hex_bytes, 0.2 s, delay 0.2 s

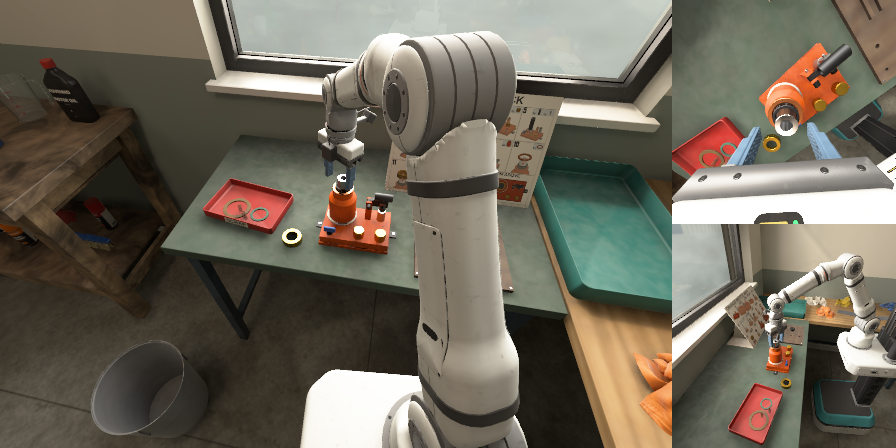R 8 506 599, -2 100 -2, 68 0 -73, 65. Base. Camera 684, 0 75 66, 100 0 0

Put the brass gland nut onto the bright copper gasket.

6357349567F982468D5C7800800800
